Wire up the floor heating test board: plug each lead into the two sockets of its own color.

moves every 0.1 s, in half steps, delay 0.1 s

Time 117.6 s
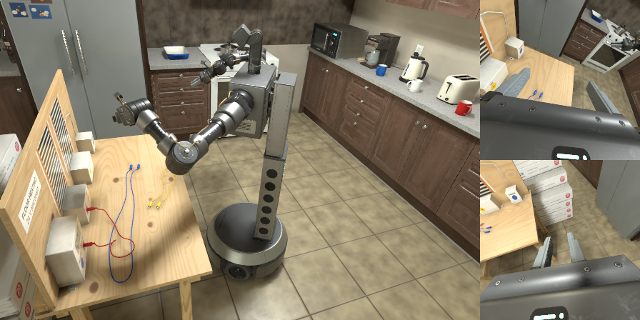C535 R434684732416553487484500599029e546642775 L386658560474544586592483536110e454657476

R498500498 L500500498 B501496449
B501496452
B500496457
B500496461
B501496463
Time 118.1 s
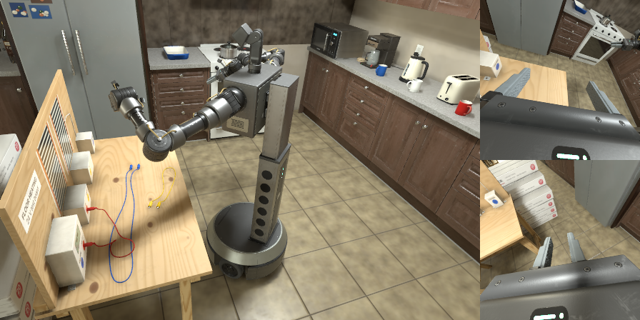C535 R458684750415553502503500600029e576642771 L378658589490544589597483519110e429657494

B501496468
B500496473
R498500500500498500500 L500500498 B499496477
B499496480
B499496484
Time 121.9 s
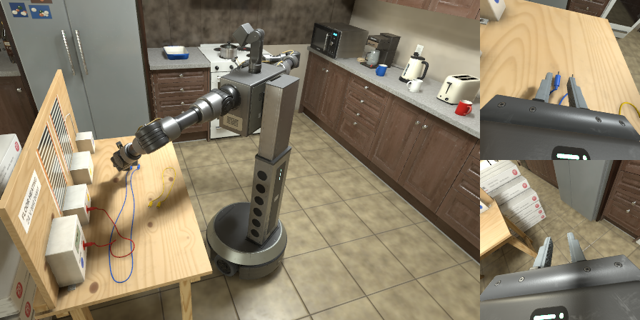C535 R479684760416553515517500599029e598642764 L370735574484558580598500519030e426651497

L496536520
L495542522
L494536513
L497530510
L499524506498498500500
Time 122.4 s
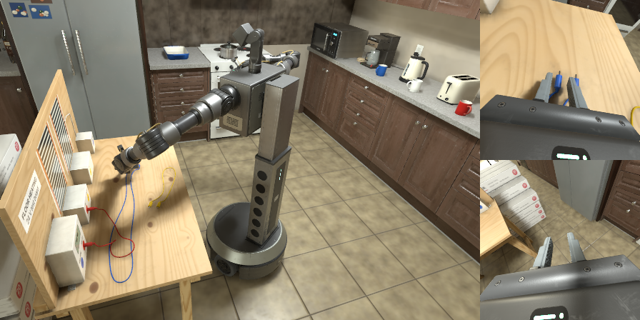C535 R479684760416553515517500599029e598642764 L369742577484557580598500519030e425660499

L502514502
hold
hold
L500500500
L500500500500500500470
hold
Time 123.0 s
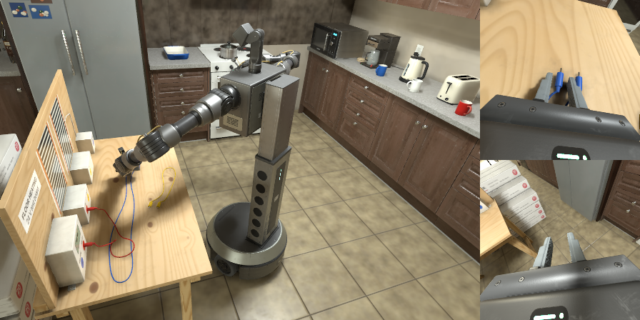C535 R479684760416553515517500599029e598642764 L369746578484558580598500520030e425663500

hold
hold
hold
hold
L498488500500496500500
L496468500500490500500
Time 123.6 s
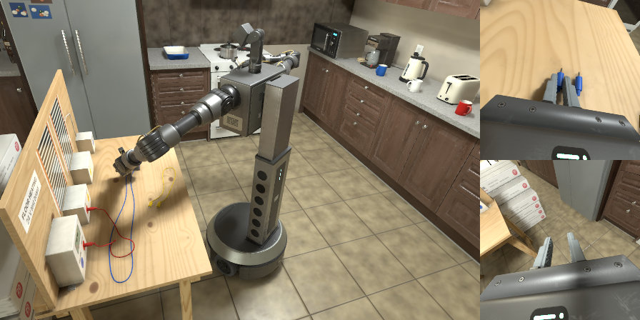C535 R479684760416553515517500599029e598642764 L369746578484558580598500520012e425663500

L494448501500480500500
L491436505502472500500
L484442514502466500500
L475458523500464500500
L468472528500462500500
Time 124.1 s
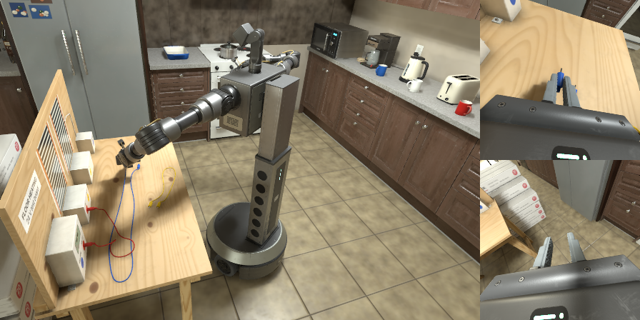C535 R479684760416553515517500599029e598642764 L366733579469558575592500539012e426651497

L466478530500462500500
L468480530500462500500
L470480531500462502500
L470480531500460502500
L468480530500460500500
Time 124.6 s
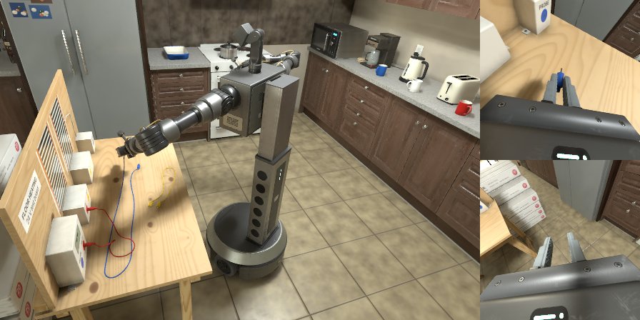C535 R479684760416553515517500599029e598642764 L358727587445558560574500567012e425655498

L468478528500462500500
L470480529500462500500
L470480529500462500500
L470482529498460500500
L468486530498460500500
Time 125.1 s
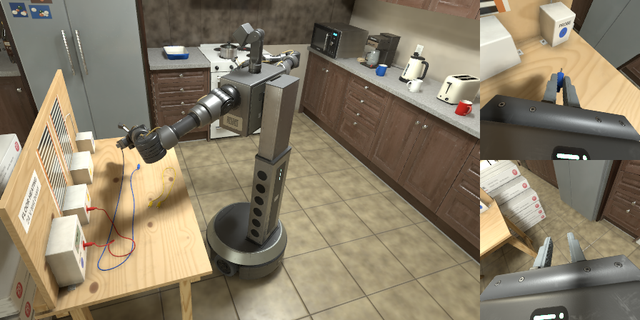C535 R479684760416553515517500598029e598642764 L350722595428558538546499589012e420669506

L465494536500462500500
L463502542500462500500
L460508546500460500500
L458516551500460500500
L455528557498462500500
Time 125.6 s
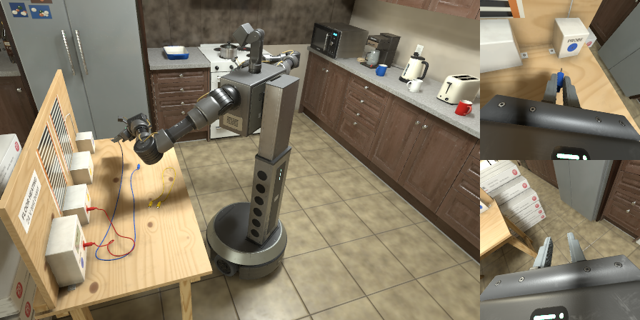C535 R479684760416553515517500598029e598642764 L341721605419558511513499599012e411686529

L455536559498462500500
L452540561500460500500
L453540557500464500500
L452536551500468500500
L450530532500478502500
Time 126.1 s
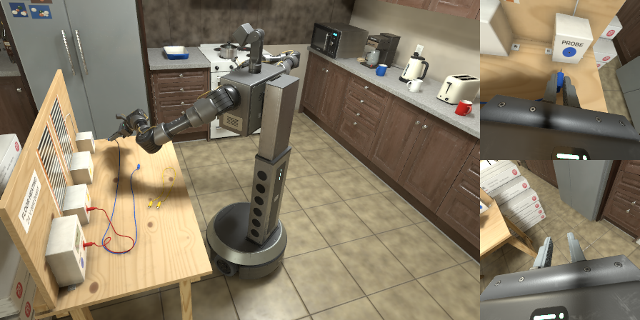C535 R479684760416553515517500598029e598642764 L329730620421558483479500598012e403691561

L449522508500488502500
L449516490500494500500
L454512482
L467508486
L483502492
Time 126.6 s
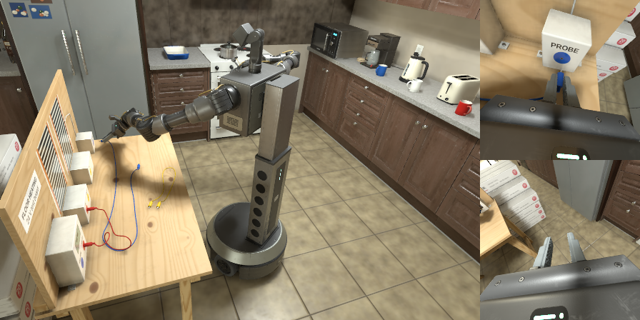C535 R479684760416553515517500599029e598642764 L316735623423558473467500594012e400685576

hold
hold
hold
hold
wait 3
L494500497
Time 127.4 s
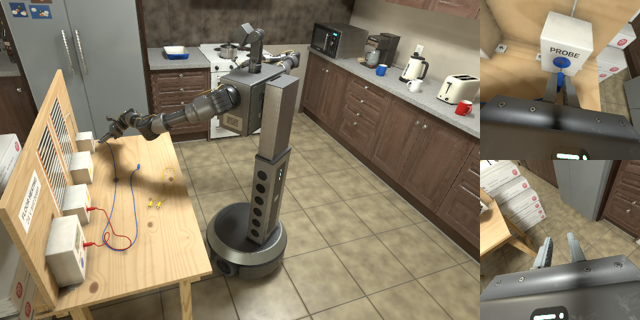C535 R479684760416553515517500599029e598642764 L314735622423558473467500594012e400684577

L489498493
L487498492
L487498494
L486498496
L485498494
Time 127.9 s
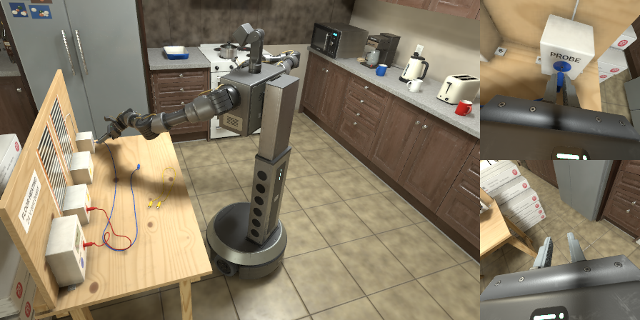C535 R479684760416553515517500599029e598642764 L311735621423558473467500594012e399683577

L481500494
L477500491
L477500491
L473500491
L473500491
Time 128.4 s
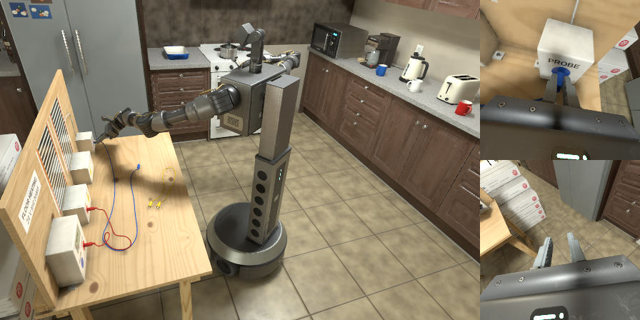C535 R480684760416553515517500598029e599642764 L309735620424559473467501594012e399682579

hold
L487500494
L494500497
R496500500 L500500500
L504500500
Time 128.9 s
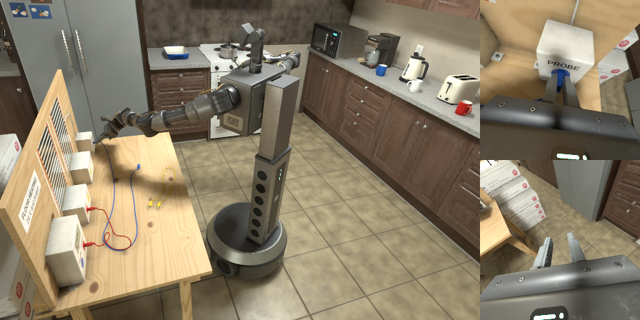C535 R479684760416553515517500599029e599642764 L308735619424559473467501594012e399681579

L506500501
hold
hold
L504498500500500500518
hold
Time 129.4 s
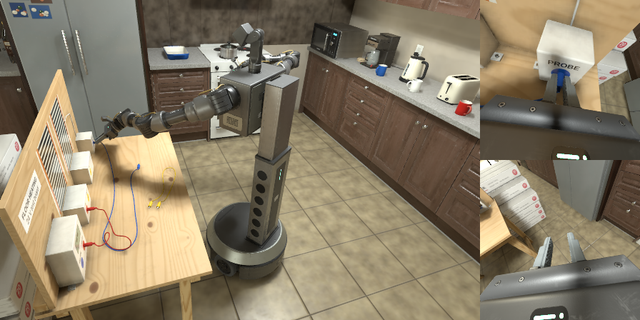C535 R479684760416553515517500599029e598642764 L308735619423557473467500595012e399682578

hold
hold
L504498500
L513484506500506498500
L527466511500512498500
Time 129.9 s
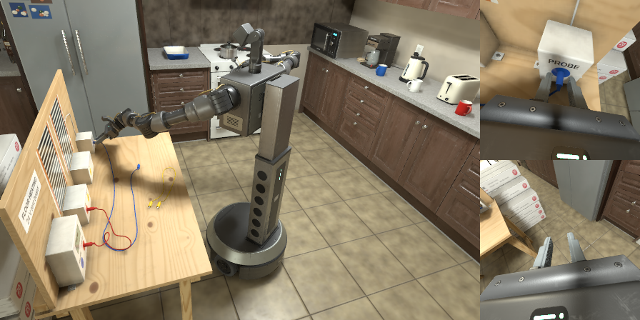C535 R479684760416553515517500599029e599642764 L309734620423558474468500595030e399682578

L545444513500520500500
L559436513500528500500
L563446492500536500500
L560470469500538500500
L556488454500540500500
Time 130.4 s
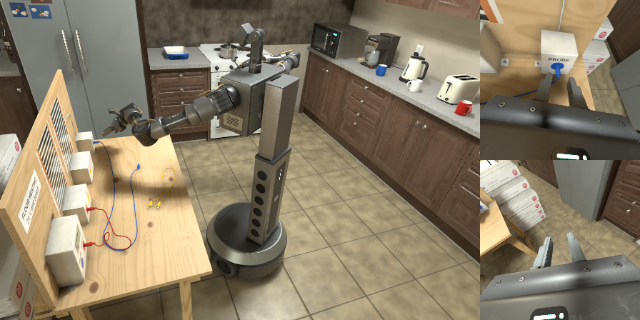C535 R479684761416553515517500599029e599642764 L322721621419558493491500600030e399683561

L556496450500540500500
L559498449500540498500
L561500449500540498500
L559500449500540498500
L556502450500540500500
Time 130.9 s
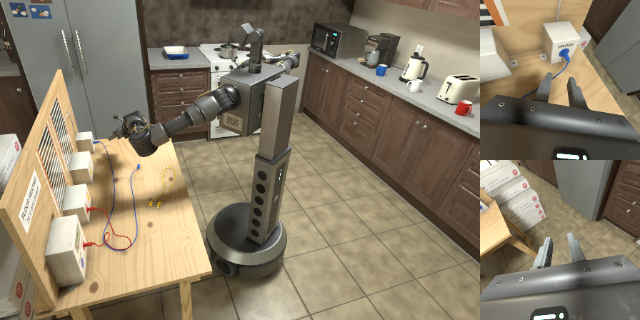C535 R479684760416553515517500599029e598642764 L337720608421558521526500597030e406677530

L556502452500542500500
L558504455500542498500
L556504454500542498500
L556506454500540500500
L554506454502540500500
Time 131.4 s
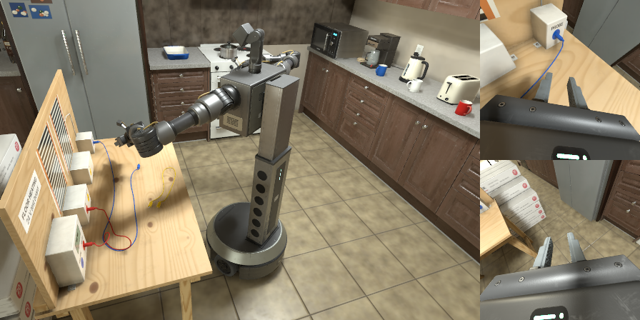C535 R479684760416553515517500599029e599642764 L352721596434559548559500581030e418662506

L554506456502540500500
L552508456500540500500
L552510456500540500500
L551510458500540498500
L556512456500542498500
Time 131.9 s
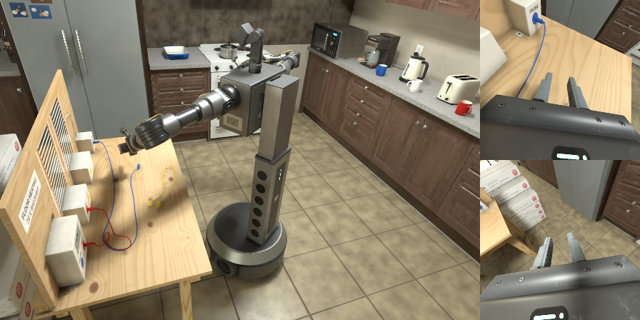C535 R479684760416553515517500599029e599642764 L366723584455558568584500555030e426646496

L554510456500540500500
L551512458500538500500
L544526471500534498500
L534540486500528498500
L516546502
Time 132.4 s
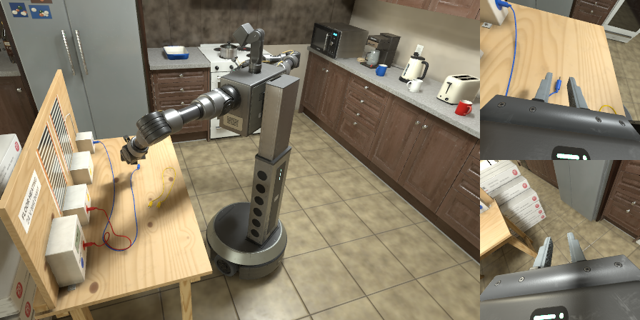C535 R479684760416553515517500599029e598642764 L379727574480559579597500524030e429639494

L503542510500504500500
L499526510
L500508504500500500500
hold
hold
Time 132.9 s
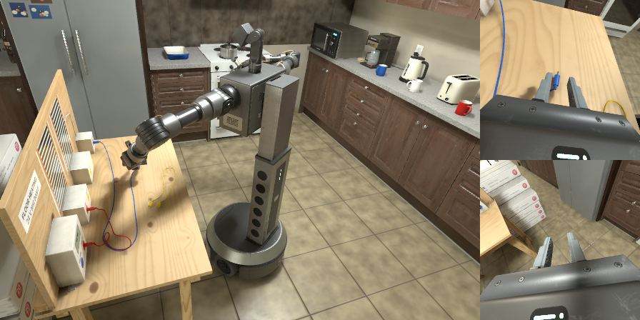C535 R479684760416553515517500599029e598642764 L380734576484558580598500520030e427646495

L500500500
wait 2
L497514506
L494526513
L494534517
L492534515500502502500
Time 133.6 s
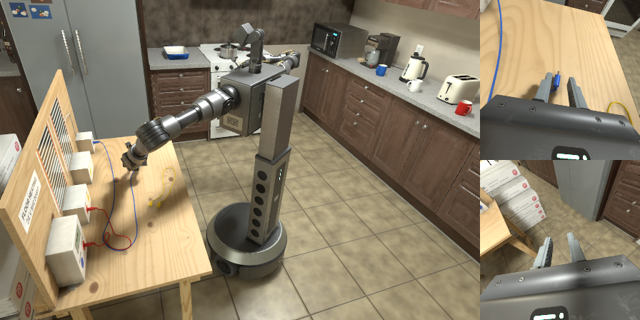C535 R479684760416553515517500599029e598642764 L379738577484558580598499520030e427649496

L497530512
L499522508
L499520506
L500518504
L500512502
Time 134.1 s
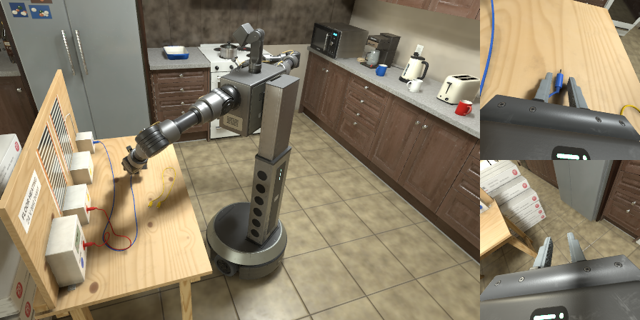C535 R479684760416553515517500599029e598642764 L378745580484558580598500519030e425656498

hold
L500500500
L500500500500500500470
hold
hold
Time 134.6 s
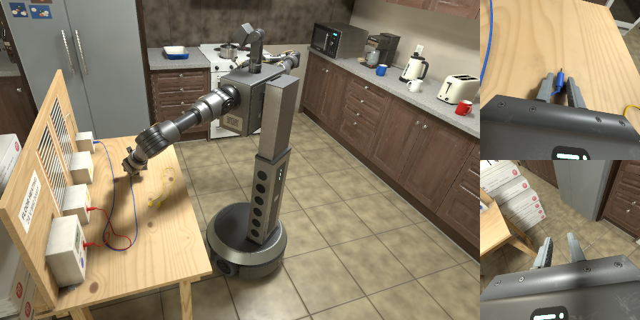C535 R479684760416553515517500599029e598642764 L378746580484558580598500519019e425657498

hold
L500496500500498500500
L498478500500492500500
L498456496500484500500
L498434480500474500500
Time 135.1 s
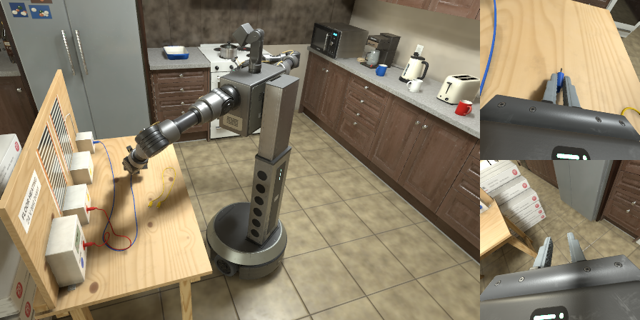C535 R479684760416553515517500599029e598642764 L378743580481558579597500523013e425656498

L501424460500468500500
L504432432500468500500
L507446410502470500500
L509454396502472500500
L509458394500474500500
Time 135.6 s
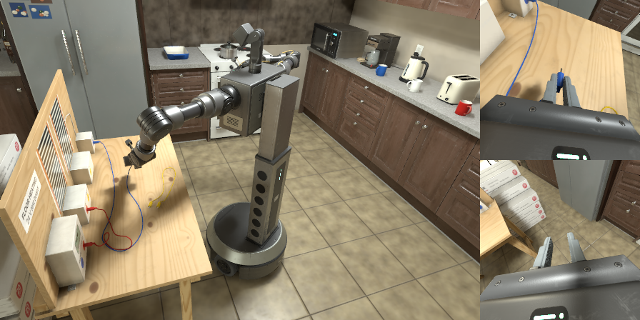C535 R479684760416553515517500599029e598642764 L378726564461558571587500548013e431634493

L509458392500472500500e531436494
L511458395500472500500
L511458391500472500500
L511464391500472500500
L510468388500470502500
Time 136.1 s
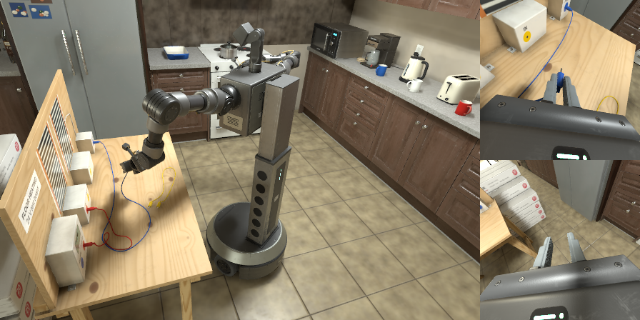C535 R479684760416553515517500599029e598641764 L381715536444559559573500569013e438616492

L512474389500468502500
L512482387500468500500
L512488383500468500500
L512496383500466500500
L512502381500464500500
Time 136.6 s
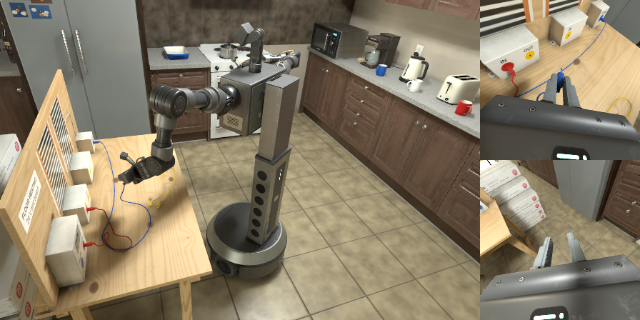C535 R479684760416553515517500599029e599641764 L384710506430558541551500586013e445610491

L512510383500466500500
L512518383500466500500
L514526383500464500500
L514532385498464500500
L514538387498464500500
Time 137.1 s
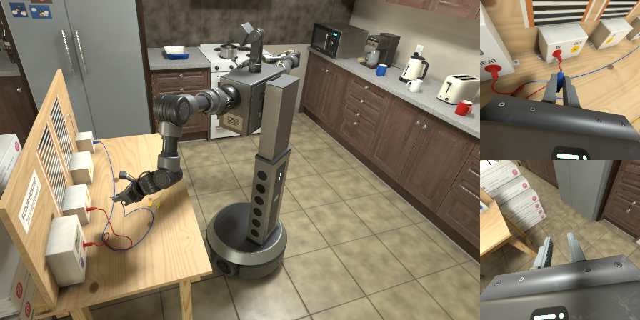C535 R479684760416553515517500599029e599641764 L388714475421558518522499598013e449616487

L513540391498464500500
L511534411500470500500
L509528429498476500500
L505524438498480500500e452550514
L508526436498480500500e422574529
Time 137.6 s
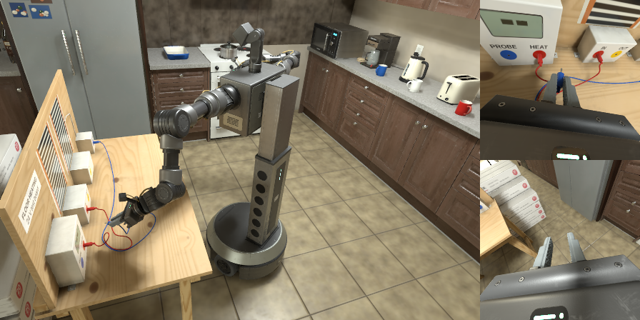C535 R479684760416553515517500599029e599641764 L390722451419558496496500600013e448628484

L512538419500474500500e432594528
L512544403500468500500
L510542404500470502500
L502532418498474502500
L481524441498484500500
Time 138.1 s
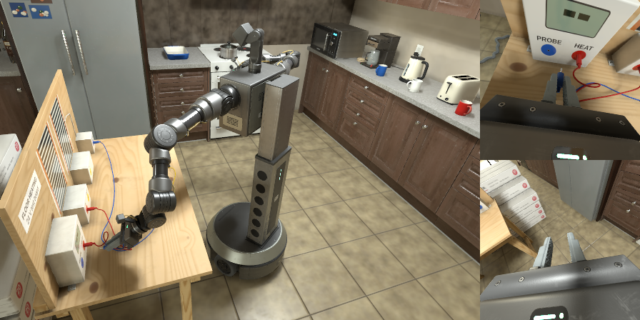C535 R479684760416553515517500599029e599642764 L392731429422558479473499596013e435649490

L463516459498490500500e506524499
L457512473e508518497
L464506482
L479504491
hold
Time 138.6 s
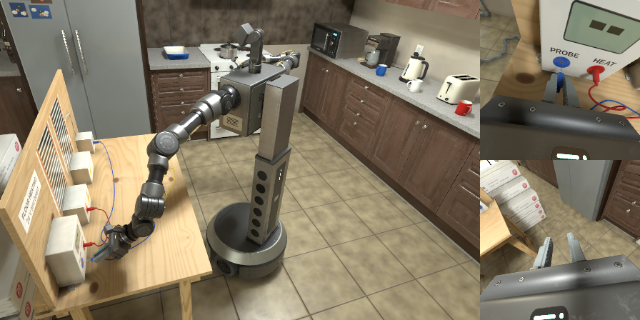C535 R479684760416553515517500599029e598642764 L384735421423558474468500595013e437657490

hold
hold
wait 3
L494500497
L489500495
L487500492
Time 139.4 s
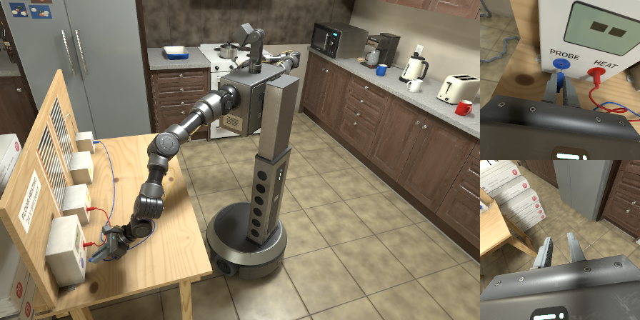C535 R479684760416553515517500599029e598642764 L383735421423558473467500595013e437658490

L487500494
L485500494
L483500494
L481498494e513512495
L477500493e515514496
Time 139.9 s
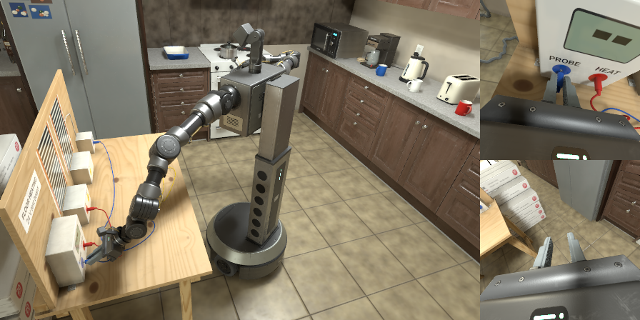C535 R479684760416553515517500599029e598642764 L379735419423559474467500595013e438661490

L475500491e517516496
L471498490
L475498491
hold
R496498498 L484498496
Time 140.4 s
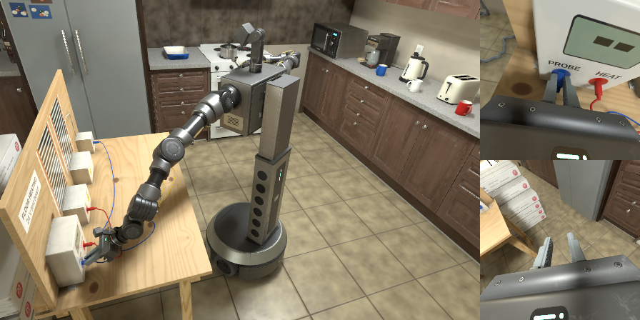C535 R480684761416553515517500599029e598642764 L377735418424560474467499595013e441663489

L490498499
L496498500
L502498500
R498502500 L504498502
hold
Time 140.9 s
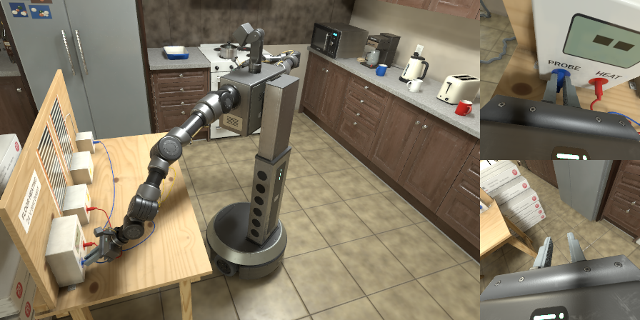C535 R479684760416553515517500598029e599642763 L377735419423558473467500594013e440661489

hold
hold
L502498504500502500517
hold
L502498502
hold
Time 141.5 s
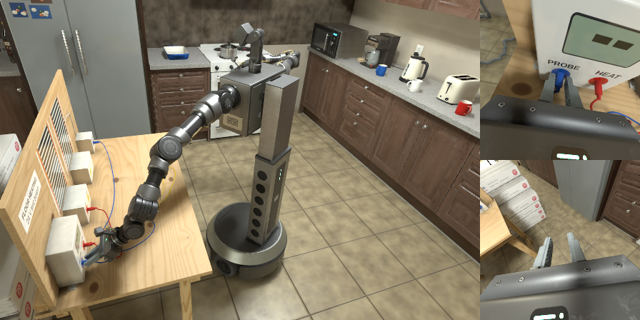C535 R479684760416553515517500598029e598642764 L378735419423558473467500595026e439661489

L508492503500502500500
L519476508500508502500
L534452518500516502500
L547436532502522500500
L544432552502522500500
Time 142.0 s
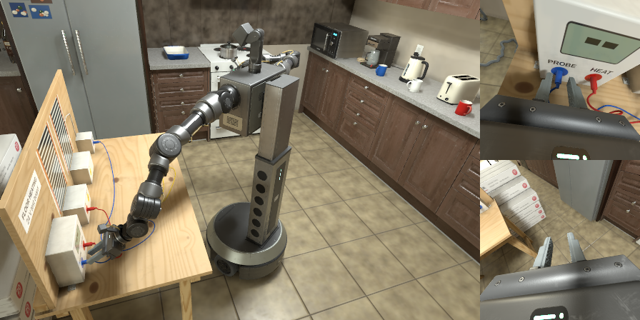C535 R479684760416553515517500599029e598642764 L382730420421558478473500596030e439657488

L527448580500518500500
L504462601500514502500
L492472614502512502500
L492478616502510500500
L492478618502510500500
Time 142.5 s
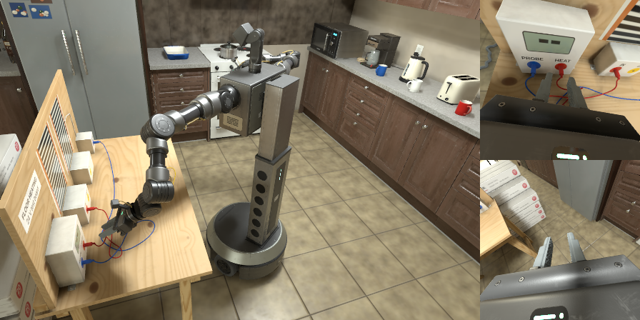C535 R479684760416553515517500598029e598642764 L387718441419557489487500599030e433638491

L492478618502512500500e494422519
L492478616502512500500e508422513
L492478616502512500500
L492478616502512500500
L492478616502512498500
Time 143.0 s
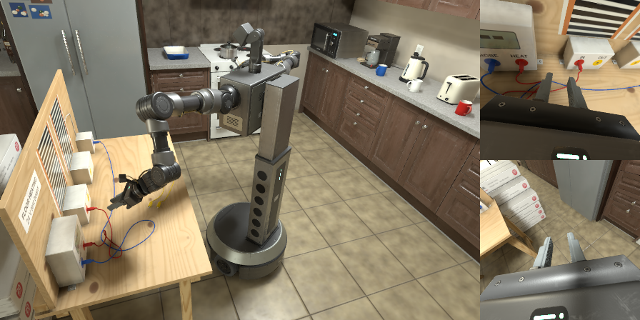C535 R479684760416553515517500598029e598642764 L386712470418556496495500600030e431618496

L492478618502514498500
L492478616502516500500
L492480616502516500500
L492480616502518500500
L492478616502520500500
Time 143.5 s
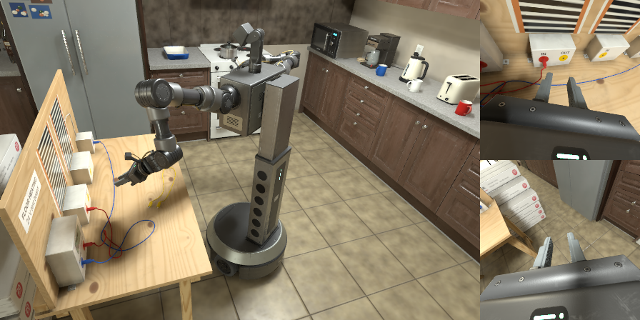C535 R479684760416553515517500598029e598642764 L384706500418557505506499600030e431607501

L494478616500522502500
L494478616500522502500
L494478616502524500500
L494476618502526500500e490484519
L496478616502526500500e485486520
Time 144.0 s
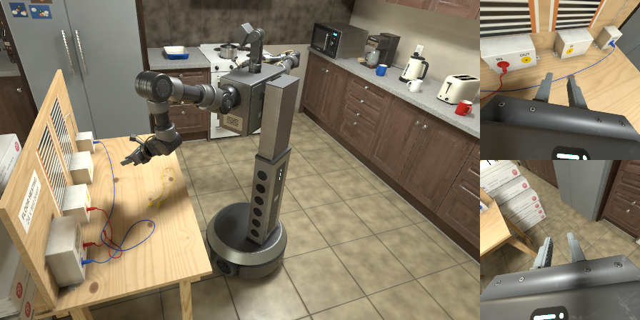C535 R479684760416553515517500598029e598642764 L382700530419556520524499597030e430602504

L496478616502528500500e487488521
L496478616502530502500e485488520
L496476616502530502500e481486528
L496478614500530500500
L496478616500532500500
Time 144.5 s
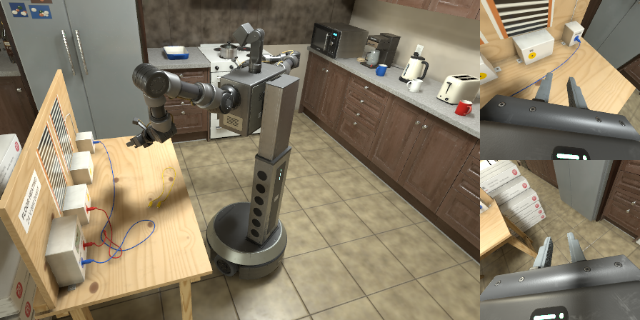C535 R479684760416553515517500598029e598642764 L381695560426555539547499588030e426599510

L498478617502534502500
L498478615502534502500e467482554
L498478613502534500500e463476570
L498478617502534500500e464474578
L498478613502532500500e474482561
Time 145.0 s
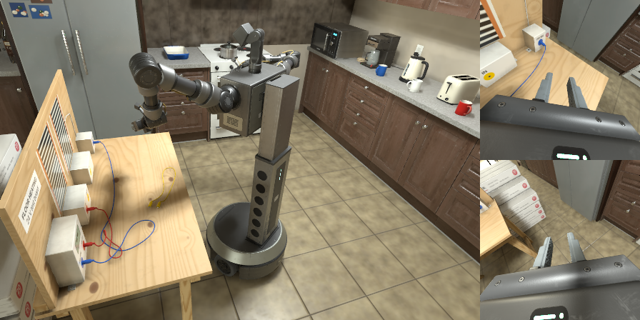C535 R479684760416553515517500598029e598642764 L381689590440554559570500571030e418594524

L499478607500532502500e484494534
L499480589500528502500e490500519
L498486562502520500500e490504515
L499492540502512500500e493504509
Le496502500
